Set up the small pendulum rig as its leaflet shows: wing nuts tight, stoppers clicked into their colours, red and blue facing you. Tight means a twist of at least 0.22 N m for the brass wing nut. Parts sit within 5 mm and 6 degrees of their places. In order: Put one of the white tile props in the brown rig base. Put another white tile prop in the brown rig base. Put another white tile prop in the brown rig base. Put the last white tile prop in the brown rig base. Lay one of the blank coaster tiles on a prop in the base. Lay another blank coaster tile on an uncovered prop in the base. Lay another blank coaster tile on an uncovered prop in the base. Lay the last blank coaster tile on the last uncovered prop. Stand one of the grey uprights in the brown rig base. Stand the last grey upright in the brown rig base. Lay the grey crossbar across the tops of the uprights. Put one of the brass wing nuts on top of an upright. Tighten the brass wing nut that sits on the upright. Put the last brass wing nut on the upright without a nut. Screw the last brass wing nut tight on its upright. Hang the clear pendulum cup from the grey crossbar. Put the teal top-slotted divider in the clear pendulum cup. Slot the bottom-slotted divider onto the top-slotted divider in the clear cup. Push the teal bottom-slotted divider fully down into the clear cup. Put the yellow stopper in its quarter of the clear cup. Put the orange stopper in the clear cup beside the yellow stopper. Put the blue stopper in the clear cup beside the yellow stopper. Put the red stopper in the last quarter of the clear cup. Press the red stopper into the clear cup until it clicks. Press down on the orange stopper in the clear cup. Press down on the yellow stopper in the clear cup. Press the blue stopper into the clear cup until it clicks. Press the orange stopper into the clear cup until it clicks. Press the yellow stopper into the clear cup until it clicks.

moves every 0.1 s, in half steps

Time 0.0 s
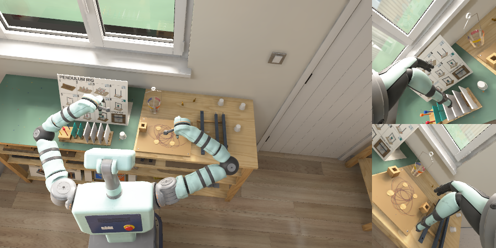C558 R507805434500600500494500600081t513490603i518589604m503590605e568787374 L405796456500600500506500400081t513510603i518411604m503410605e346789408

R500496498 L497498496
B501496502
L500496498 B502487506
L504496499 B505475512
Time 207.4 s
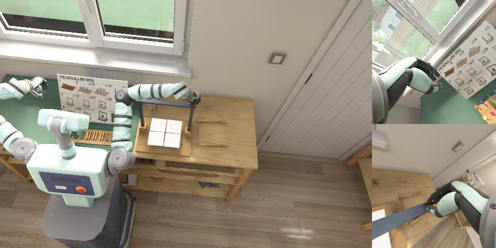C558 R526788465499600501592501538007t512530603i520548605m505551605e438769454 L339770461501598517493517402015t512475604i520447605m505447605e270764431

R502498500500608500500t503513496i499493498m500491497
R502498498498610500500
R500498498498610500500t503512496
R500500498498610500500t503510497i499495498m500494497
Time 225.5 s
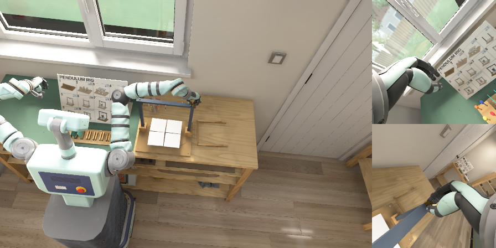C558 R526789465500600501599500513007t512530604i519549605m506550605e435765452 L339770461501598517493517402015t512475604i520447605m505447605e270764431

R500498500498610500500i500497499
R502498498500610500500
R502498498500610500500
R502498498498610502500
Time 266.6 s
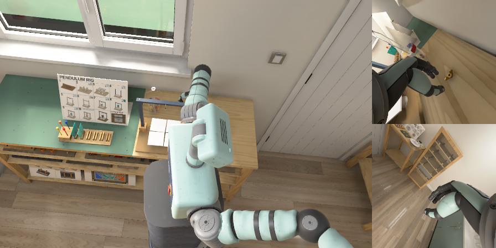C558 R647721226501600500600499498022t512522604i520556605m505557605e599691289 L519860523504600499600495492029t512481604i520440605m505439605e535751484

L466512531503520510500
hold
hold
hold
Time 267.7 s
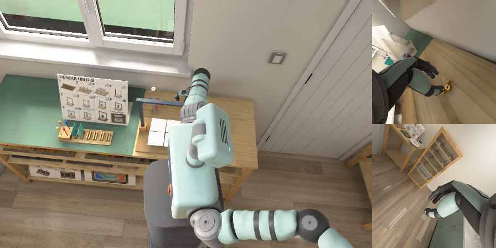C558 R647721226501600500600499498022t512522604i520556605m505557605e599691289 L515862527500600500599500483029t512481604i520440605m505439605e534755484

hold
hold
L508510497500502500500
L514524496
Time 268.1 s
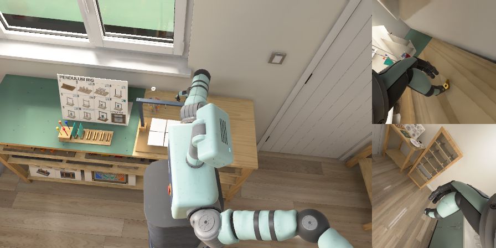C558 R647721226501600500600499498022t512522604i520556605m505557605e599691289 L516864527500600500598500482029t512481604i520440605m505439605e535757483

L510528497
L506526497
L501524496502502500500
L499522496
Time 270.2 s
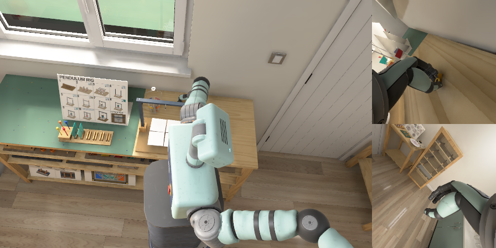C558 R647721226501600500600499498022t512522604i520556605m505557605e599691289 L518872527500600500598500482007t513471604i520451606m505451605e535767480

Li498507497
Lm499506497
Lt501492497i499505498m499505498
L498494498
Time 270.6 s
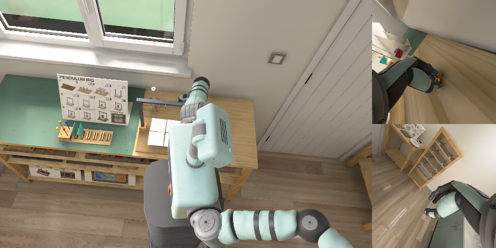C558 R647721226501600500600499498022t512522604i520556605m505557605e599691289 L518872527500600500598500482007t513471604i520451605m505452605e535767480

L500474498m500504498
L500450498
L501430490500496500500
L504414483498492500500t501489497i499506498m500505498e489406524
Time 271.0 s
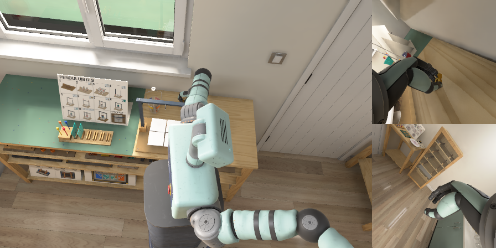C558 R647721226501600500600499498022t512522604i520556605m505557605e599691289 L518860526500600501599500483007t513471604i520451605m505452605e536755483

L508404475498488500500t501488496e473400520
L515400467500486500500t501487496i499507498e464398513
L519398465500486500500m500506498
L523400464498484500500m500506497
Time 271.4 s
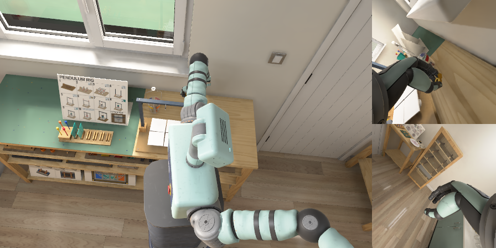C558 R647721226501600500600499498022t512522604i520556605m505557605e599691289 L522839519500600501600500493006t512470604i521452605m505451605e528733486

L528406459498482500500t502488496
L532408455498480500500
L537410450498478500500
L541416448498474500500
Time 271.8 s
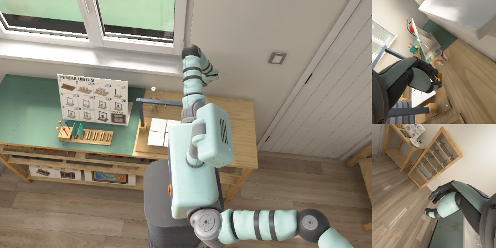C558 R647721226501600500600499498022t512522604i520556605m505557605e599691289 L530819510501600501600499508006t513471604i521452605m506452605e518719484

L540422440498470500500
L537424434498466500500
L528426429498468500500
L517426425498472500500e455486484
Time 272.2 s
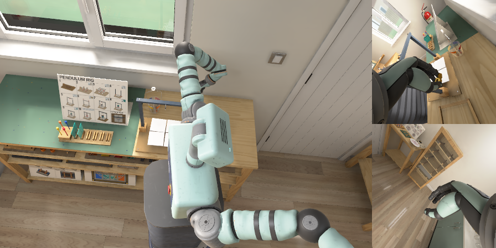C558 R647721226501600500600499498022t512522604i520556605m505557605e599691289 L537803495501600502595499531006t513471604i521452605m506452605e509713481

L509422424498478500500
L507420424496482503500
L507420426496486503500
L510420428498490500500
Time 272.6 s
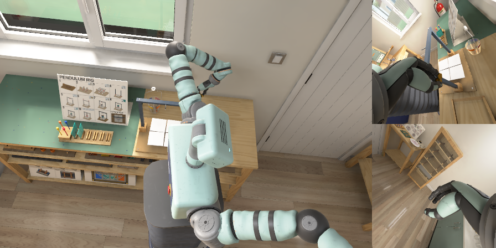C558 R647721226501600500600499498022t512522604i520556605m505557605e599691289 L539786479501600501591499542006t513471604i521452605m506452605e499710477

L512420428498492500500
L511426434496492501500e481500493
L506452459
L500482486498498502500
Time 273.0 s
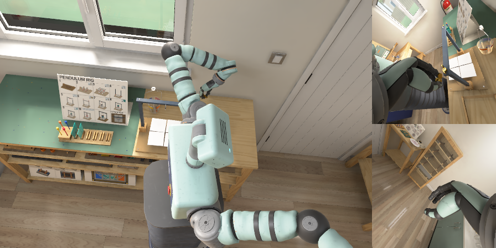C558 R647721226501600500600499498022t512522604i520556605m505557605e599691289 L541774468501600501589499546006t513471604i521452605m506452605e495709475

hold
hold
B500500501
B498499507
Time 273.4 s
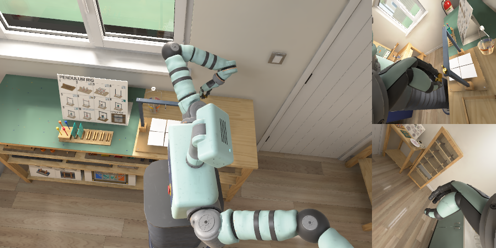C558 R648721226500600500600500498022t512522604i520556605m505557605e599691289 L541774468500600500589500546006t513471604i521452605m506452605e495709475

B493497520
B488495534
B484494547
B480492557
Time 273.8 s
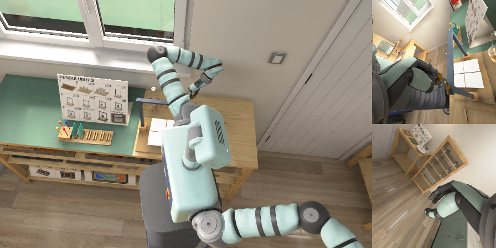C558 R656721239500600500599500510022t512522604i520556605m505557605e600691295 L521774467500600500583500556006t513471604i521452605m506452605e478709469

Lt503488496i498508497 B477490565
B476490570
B476490572
Lt502490497i498507497m499505498 B476490570
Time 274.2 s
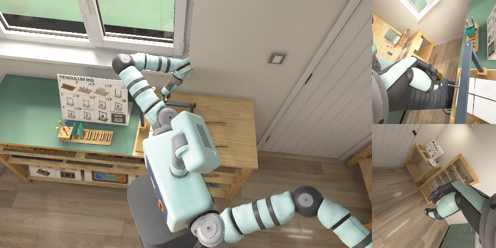C558 R666721264501600500595499531022t512522604i520556605m505557605e600691306 L486774458500600500569500573006t514471604i521452605m505452605e445709452

Lt501492498i498506498m500504499 B477490566
B480491559
Lm500503499 B484493549
Li499505498 B488495536
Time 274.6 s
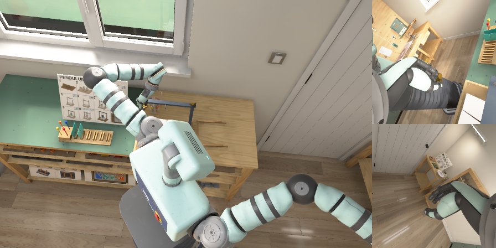C558 R671721284501600500589499547022t512522604i520556605m505557605e599691316 L461774445500600500556500583007t514472604i520452605m505452605e420709431

B492497522
L505498503 B497499510
B499503510
B499507521
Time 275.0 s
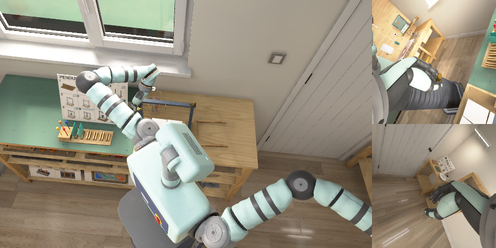C558 R673721291500600501586500551022t512522604i520556605m505557605e598691320 L456774443499600500552500586007t514472604i520452605m505452605e414709425

B499510535
B498514547
B497517558
B496519566
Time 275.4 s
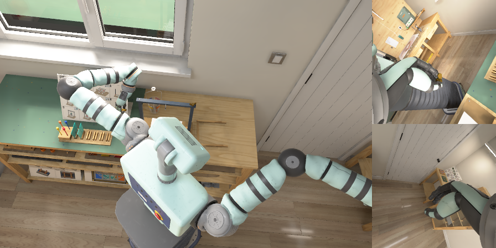C558 R672721324500600501577500563022t512522604i520556605m505557605e595691337 L434774439499600500538500593007t514472604i520452605m505452605e397709416

B496521571
B496522572
B496521570
B496519565
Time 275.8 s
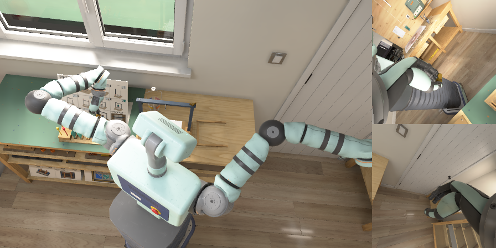C558 R662721367500600500562500579022t512522604i520556605m505557605e584691364 L405774429500600500517500599007t514472604i520452605m505452605e375709398

B497517558
B498514548
B498510535
B499506521
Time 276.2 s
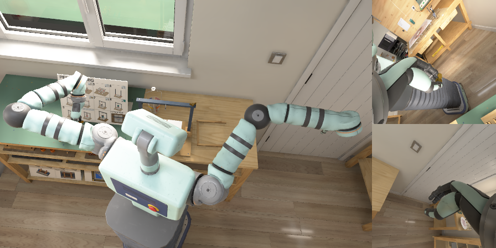C558 R652721392500600500551500586022t512522604i520556605m505557605e574691380 L389774419500600500504500600007t514472604i520452605m505452605e362709383

hold
hold
hold
hold
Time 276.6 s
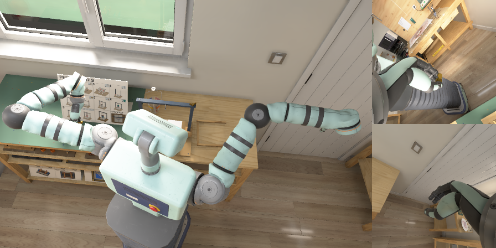C558 R653721392500600501550500586022t512522604i520556605m505557605e573691381 L389774418499600500503500600007t514472604i520452605m505452605e361709381

hold
hold
L521468517
L550442537500502500500
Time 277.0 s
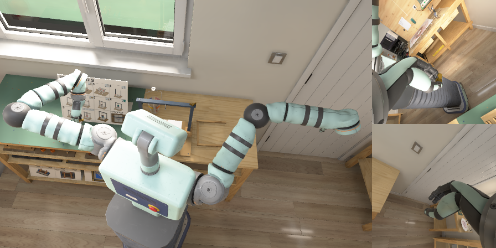C558 R652721392500600501551499586022t512522604i520556605m505557605e573691381 L392770421500600500504500600007t514472604i520452605m505452605e361709383

L572454552t500490497m500504498
L584474561500502500500t501489496i498506498
L587488566t501487496m500505498
L587496566i499507497m499505497
